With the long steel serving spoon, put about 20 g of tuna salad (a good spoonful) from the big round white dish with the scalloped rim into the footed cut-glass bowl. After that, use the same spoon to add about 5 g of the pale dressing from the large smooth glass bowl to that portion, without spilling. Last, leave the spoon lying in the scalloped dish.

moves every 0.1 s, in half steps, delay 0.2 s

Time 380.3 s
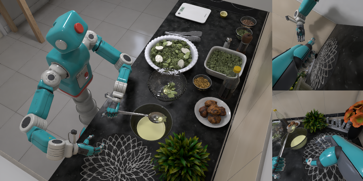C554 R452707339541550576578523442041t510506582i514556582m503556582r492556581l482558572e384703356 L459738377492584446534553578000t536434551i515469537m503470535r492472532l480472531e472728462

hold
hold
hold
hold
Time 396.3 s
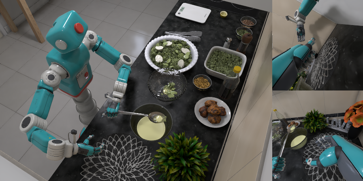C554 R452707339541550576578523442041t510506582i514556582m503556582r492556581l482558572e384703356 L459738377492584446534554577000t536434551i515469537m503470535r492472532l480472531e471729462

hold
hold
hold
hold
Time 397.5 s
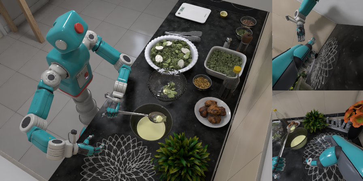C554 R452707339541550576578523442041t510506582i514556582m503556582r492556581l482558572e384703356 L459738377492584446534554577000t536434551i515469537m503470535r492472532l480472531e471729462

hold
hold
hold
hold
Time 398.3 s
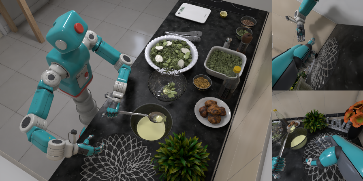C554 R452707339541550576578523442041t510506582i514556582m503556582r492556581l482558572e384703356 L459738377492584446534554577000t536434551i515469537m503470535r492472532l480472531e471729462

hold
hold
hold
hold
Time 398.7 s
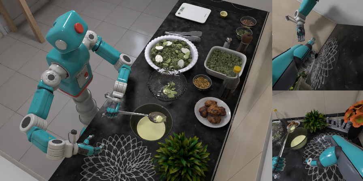C554 R452707339541550576578523442041t510506582i514556582m503556582r492556581l482558572e384703356 L459738377492584446534554577000t536434551i515469537m503470535r492472532l480472531e471729462

hold
hold
hold
hold
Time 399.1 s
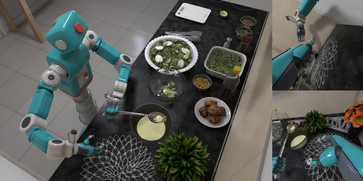C554 R452707339541550576578523442041t510506582i514556582m503556582r492556581l482558572e384703356 L459738377492584446534554577000t536434551i515469537m503470535r492472532l480472531e471729462

hold
hold
hold
hold
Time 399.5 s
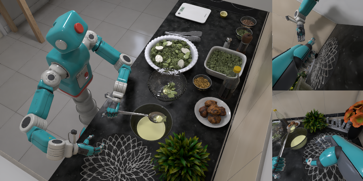C554 R452707339541550576578523442041t510506582i514556582m503556582r492556581l482558572e384703356 L459738377492584446534554577000t536434551i515469537m503470535r492472532l480472531e471729462

hold
hold
hold
hold
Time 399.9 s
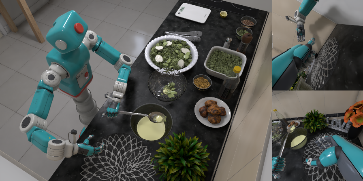C554 R452707339541550576578523442041t510506582i514556582m503556582r492556581l482558572e384703356 L459738377492584446534554577000t536434551i515469537m503470535r492472532l480472531e471729462

hold
hold
hold
hold
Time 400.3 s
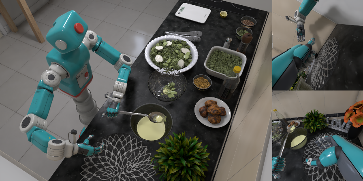C554 R452707339541550576578523442041t510506582i514556582m503556582r492556581l482558572e384703356 L459738377492584446534554577000t536434551i515469537m503470535r492472532l480472531e471729462

hold
hold
L496492501500498498500
L496484499500496498500
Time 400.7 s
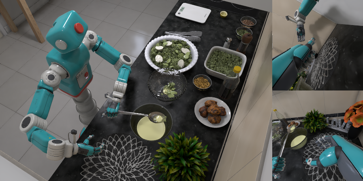C554 R452707339541550576578523442041t510506582i514556582m503556582r492556581l482558572e384703356 L459738377492584446534554577000t536434551i515469537m503470535r492472532l480472531e471729462

L492470494500494498500
L490460492500492498500
L490454492500488500500
L493452495500484500500
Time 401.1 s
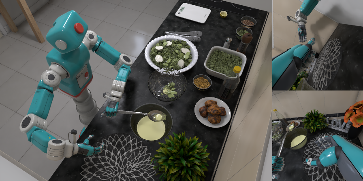C554 R452707339541550576578523442041t510506582i514556582m503556582r492556581l482558572e384703356 L458734376494584445531553578000t536434551i515469537m503470535r492472532l480472531e471728460

L501460506500482500500
L510472516498482498500
L516484527498480498500
L523492536500478500500
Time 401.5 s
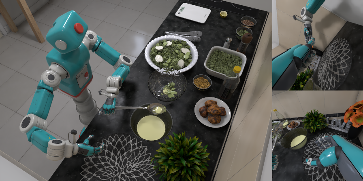C554 R452707339541550576578523442041t510506582i514556582m503556582r492556581l482558572e384703356 L458725375500584445522553582000t536434551i515469537m503470535r492472532l480472531e471726457

L527496539500478500500
L530498540500478500500
L532498540500478500500
L534498541500478500500e508500533
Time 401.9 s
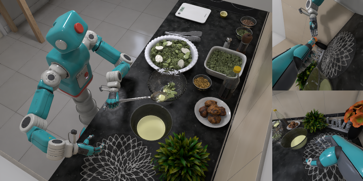C554 R452707339541550576578523442041t510506582i514556582m503556582r492556581l482558572e384703356 L463724382508583445509554584000t536434551i515469537m503470535r492472532l480472531e472728462

L536498539500478500500
L535498537500478502500
L529498528497480507500
L525494519496482511500
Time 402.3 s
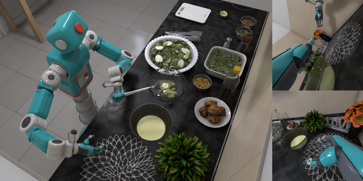C554 R452707339541550576578523442041t510506582i514556582m503556582r492556581l482558572e384703356 L471724390515583447495554584000t536434551i515469537m503470535r492472532l480472531e473729469

L518486506493486516500
L514476499491488523500
L511464493488490527500
L510454491484492530500
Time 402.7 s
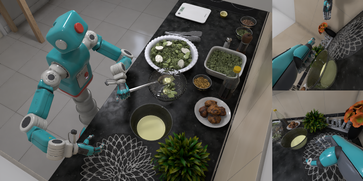C554 R452707339541550576578523442041t510506582i514556582m503556582r492556581l482558572e384703356 L476722392513583446479556580000t536434551i515469537m503470535r492472532l480472531e472730472

L512444491482492531500
L517438494483494533500
L520434499483494533500
L525434502483494533500
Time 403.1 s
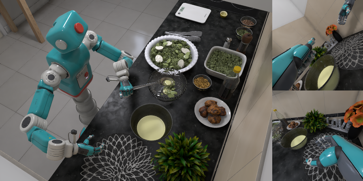C554 R452707339541550576578523442041t510506582i514556582m503556582r492556581l482558572e384703356 L478712389498578437462557572000t536434551i515469537m503470535r492472532l480472531e473729468

L528434504483494533500
L532436507482494531500
L539436510482492531500
L543438511480492531500
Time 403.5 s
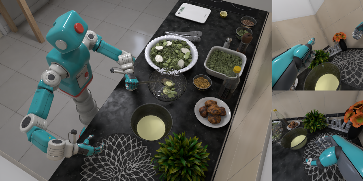C554 R452707339541550576578523442041t510506582i514556582m503556582r492556581l482558572e384703356 L484698389483567428445554564000t536434551i515469537m503470535r492472532l480472531e475724464

L546438514480490529500
L549438518480490529500
L552442521480490529500
L552448523480490529500
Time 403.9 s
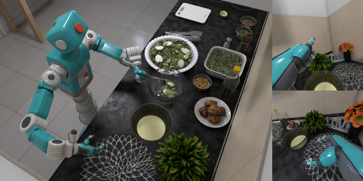C554 R452707339541550576578523442041t510506582i514556582m503556582r492556581l482558572e384703356 L493685391474552418430548553000t536434551i515469537m503470535r492472532l480472531e477718461

L548456522483490524500
L539466520486492520500
L528476516491494514500
L517484512494496508500
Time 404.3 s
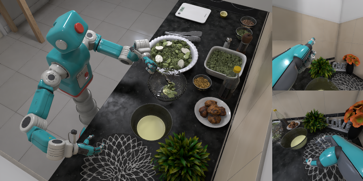C554 R452707339541550576578523442041t510506582i514556582m503556582r492556581l482558572e384703356 L504675394471535411418539542000t536434551i515469537m503470535r492472532l480472531e478713460

L506492509497498503500
hold
L498500502
L498500502
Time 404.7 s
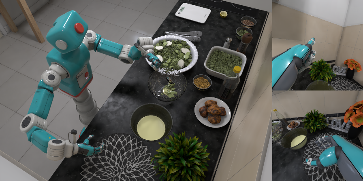C554 R452707339541550576578523442041t510506582i514556582m503556582r492556581l482558572e384703356 L507672396471529409415536539000t536434551i515469537m503470535r492472532l480472531e479710460

hold
hold
hold
L497500505
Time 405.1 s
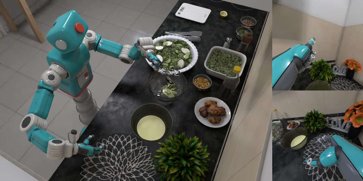C554 R452707339541550576578523442041t510506582i514556582m503556582r492556581l482558572e384703356 L507672395471529409415536539000t536434551i515469537m503470535r492472532l480472531e479710460

hold
hold
hold
hold
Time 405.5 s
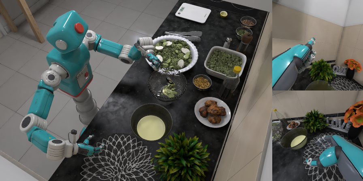C554 R452707339541550576578523442041t510506582i514556582m503556582r492556581l482558572e384703356 L507672396471529409415536539000t536434551i515469537m503470535r492472532l480472531e479711460

hold
hold
hold
hold
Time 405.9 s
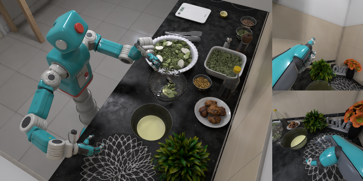C554 R452707339541550576578523442041t510506582i514556582m503556582r492556581l482558572e384703356 L507672396471529409415536539000t536434551i515469537m503470535r492472532l480472531e479711460

hold
hold
hold
hold
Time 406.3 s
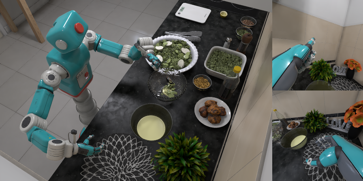C554 R452707339541550576578523442041t510506582i514556582m503556582r492556581l482558572e384703356 L507672396471529409415536539000t536434551i515469537m503470535r492472532l480472531e479711460

hold
hold
hold
hold
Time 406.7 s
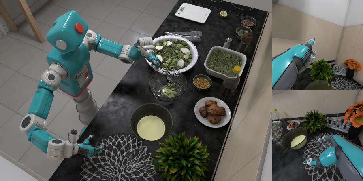C554 R452707339541550576578523442041t510506582i514556582m503556582r492556581l482558572e384703356 L507672396471529409415536539000t536434551i515469537m503470535r492472532l480472531e479711460

hold
hold
hold
hold
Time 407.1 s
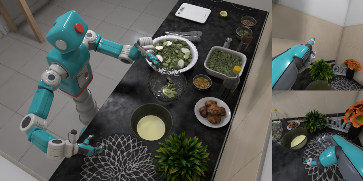C554 R452707339541550576578523442041t510506582i514556582m503556582r492556581l482558572e384703356 L507672396471529409415536539000t536434551i515469537m503470535r492472532l480472531e479711460

hold
hold
hold
hold
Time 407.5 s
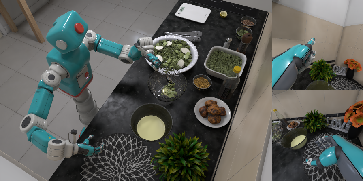C554 R452707339541550576578523442041t510506582i514556582m503556582r492556581l482558572e384703356 L507672396471529409415536539000t536434551i515469537m503470535r492472532l480472531e479711460

hold
hold
hold
hold
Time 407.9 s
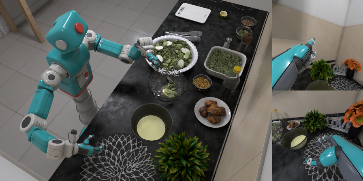C554 R452707339541550576578523442041t510506582i514556582m503556582r492556581l482558572e384703356 L507672396471529409415536539000t536434551i515469537m503470535r492472532l480472531e479711460

hold
hold
hold
hold
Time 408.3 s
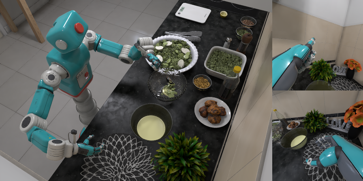C554 R452707339541550576578523442041t510506582i514556582m503556582r492556581l482558572e384703356 L507672396471529409415536539000t536434551i515469537m503470535r492472532l480472531e479711460

hold
hold
hold
hold
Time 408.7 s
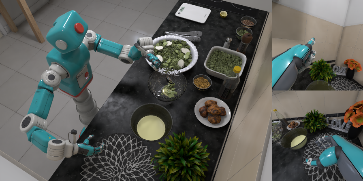C554 R452707339541550576578523442041t510506582i514556582m503556582r492556581l482558572e384703356 L507672396471529409415536539000t536434551i515469537m503470535r492472532l480472531e479711460

hold
hold
hold
hold
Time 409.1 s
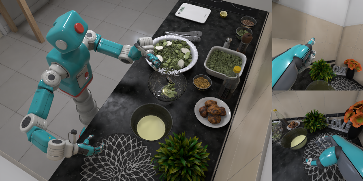C554 R452707339541550576578523442041t510506582i514556582m503556582r492556581l482558572e384703356 L507672396471529409415536539000t536434551i515469537m503470535r492472532l480472531e479711460

hold
hold
hold
hold
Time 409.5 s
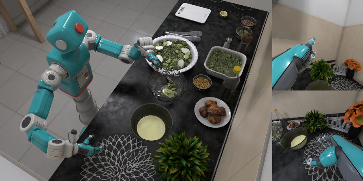C554 R452707339541550576578523442041t510506582i514556582m503556582r492556581l482558572e384703356 L507672396471529409415536539000t536434551i515469537m503470535r492472532l480472531e479711460

hold
hold
hold
hold
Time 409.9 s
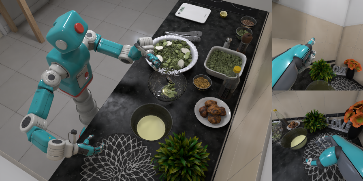C554 R452707339541550576578523442041t510506582i514556582m503556582r492556581l482558572e384703356 L507672396471529409415536539000t536434551i515469537m503470535r492472532l480472531e479711460

hold
hold
hold
hold
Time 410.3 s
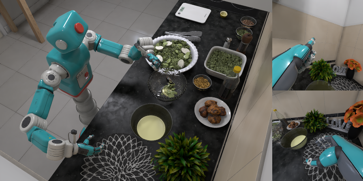C554 R452707339541550576578523442041t510506582i514556582m503556582r492556581l482558572e384703356 L507672396471529409415536539000t536434551i515469537m503470535r492472532l480472531e479711460

hold
hold
hold
hold
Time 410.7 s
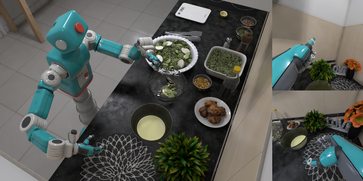C554 R452707339541550576578523442041t510506582i514556582m503556582r492556581l482558572e384703356 L507672396471529409415536539000t536434551i515469537m503470535r492472532l480472531e479711460

hold
hold
hold
hold
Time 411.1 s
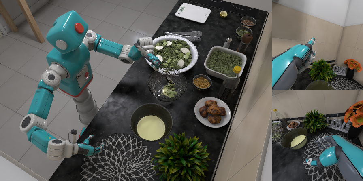C554 R452707339541550576578523442041t510506582i514556582m503556582r492556581l482558572e384703356 L507672396471529409415536539000t536434551i515469537m503470535r492472532l480472531e479711460

hold
hold
hold
hold
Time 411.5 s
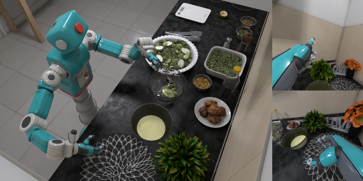C554 R452707339541550576578523442041t510506582i514556582m503556582r492556581l482558572e384703356 L507672396471529409415536539000t536434551i515469537m503470535r492472532l480472531e479711460

hold
hold
hold
hold
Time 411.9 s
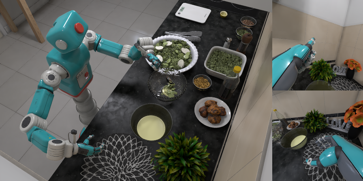C554 R452707339541550576578523442041t510506582i514556582m503556582r492556581l482558572e384703356 L507672396471529409415536539000t536434551i515469537m503470535r492472532l480472531e479711460

hold
hold
hold
hold
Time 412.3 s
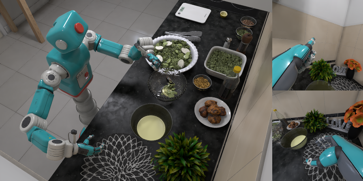C554 R452707339541550576578523442041t510506582i514556582m503556582r492556581l482558572e384703356 L507672396471529409415536539000t536434551i515469537m503470535r492472532l480472531e479711460

hold
hold
hold
hold
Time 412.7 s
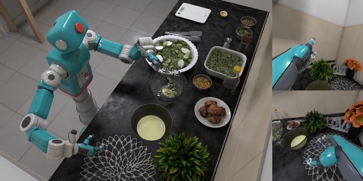C554 R452707339541550576578523442041t510506582i514556582m503556582r492556581l482558572e384703356 L507672396471529409415536539000t536434551i515469537m503470535r492472532l480472531e479711460

hold
hold
hold
hold
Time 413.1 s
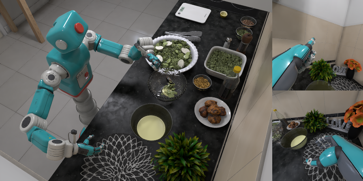C554 R452707339541550576578523442041t510506582i514556582m503556582r492556581l482558572e384703356 L507672396471529409415536539000t536434551i515469537m503470535r492472532l480472531e479711460

L492500502503500497500
L485502497505500495500
L473502490508502490500
L463506484512502483500
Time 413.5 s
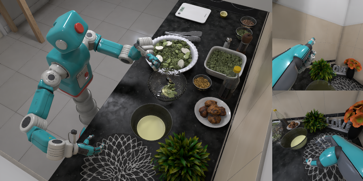C554 R452707339541550576578523442041t510506582i514556582m503556582r492556581l482558572e384703356 L507673395471531409415536539000t536434551i515469537m503470535r492472532l480472531e479710460

L454510478517502478500e502492502
L447516475520502473500e503490503
L445522476522504470500e500494498
L446528479523506468500
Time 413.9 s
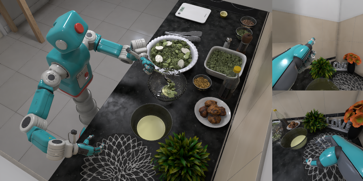C554 R452707339541550576578523442041t510506582i514556582m503556582r492556581l482558572e384703356 L499675391475543413421543544000t536434551i515469537m503470535r492472532l480472531e479710459

L452532486523508468500
L456534496522508468500
L462536505520510469500
L466538514520512469500e500516508
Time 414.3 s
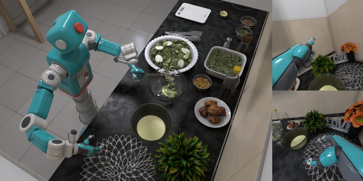C554 R452707339541550576578523442041t510506582i514556582m503556582r492556581l482558572e384703356 L489681386483561422434551555000t536434551i515469537m503470535r492472532l480472531e479710459

L473540525520512469500
L477542536518512471500
L483540553513512476500
L489538568510512481500
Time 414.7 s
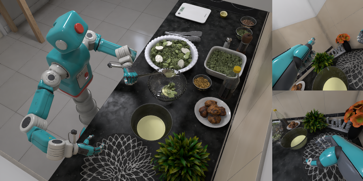C554 R452707339541550576578523442041t510506582i514556582m503556582r492556581l482558572e384704356 L483690390493573432450556566000t536434551i515469537m503470535r492472532l480472531e479713462

L492534584509512484500
L495532595508512488500
L497530603504512491500
L500530607502510491500
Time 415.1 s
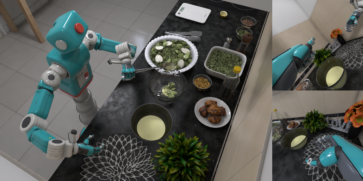C554 R452707339541550576578523442041t510506582i514556582m503556582r492556581l482558572e384704356 L481698404497578438464557574000t536434551i515469537m503470535r492472532l480472531e479718475

L500530609503510493500
L498530609505510493500
L500530607505510493500e429494602
L501528602503512493500e426512572
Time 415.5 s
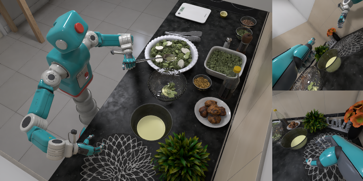C554 R452707339541550576578523442041t510506582i514556582m503556582r492556581l482558572e384704356 L481705426497580440472557577000t536434551i515469537m503470535r492472532l480472531e473721499

L501528604502512491500e427538539
L502530608502510491500
L503534610502510491500
L504536606503510493500
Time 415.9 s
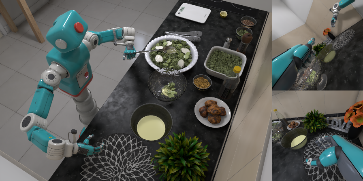C554 R452707339541550576578523442041t510506582i514556582m503556582r492556581l482558572e384703356 L481711447497581442482557580000t536434551i515469537m503470535r492472532l480472531e457724515

L505544595505510493500
L508554582504510491500
L509566566502510491500e471514500
L510574551502510491500e477512499
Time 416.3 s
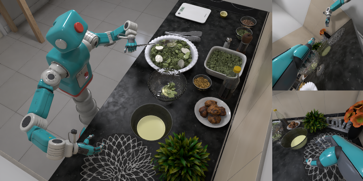C554 R452707339541550576578523442041t510506582i514556582m503556582r492556581l482558572e385703356 L482720467497583444491556582000t536434551i515469537m503470535r492472532l480472531e446732515

L510576537502510491500e487512495
L510572524503508493500
L507562515503506493500
L504550509
